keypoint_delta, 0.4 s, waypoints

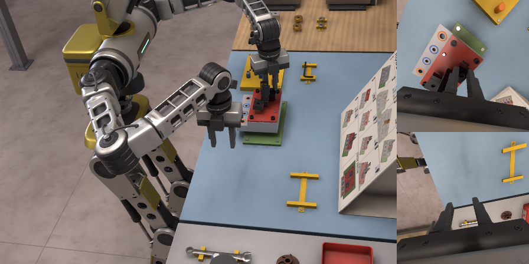R -48 938 1046, 0 100 0, 98 0 -21, 40. L 108 1016 1376, 0 100 1, 98 0 22, 18. Base. Camera 2017, -8 65 76, 99 12 0

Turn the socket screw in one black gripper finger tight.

R499500500 L505500498477500480521499523 B500500500
